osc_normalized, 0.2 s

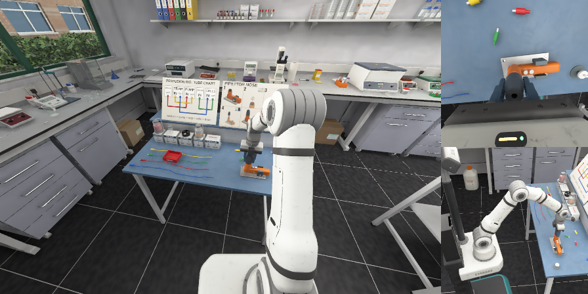R 599 -11 958, 0 1 -100, -21 -98 -1, 37. Base. Head 0 40. Camera 9 151 1546, 77 0 -64, 0 -100 0

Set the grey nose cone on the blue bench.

[-0.005, 0.000, 0.050, 0.000, 0.000, 0.000, 0.97, 0.000, 0.000, 0.000, 0.000, 0.000]
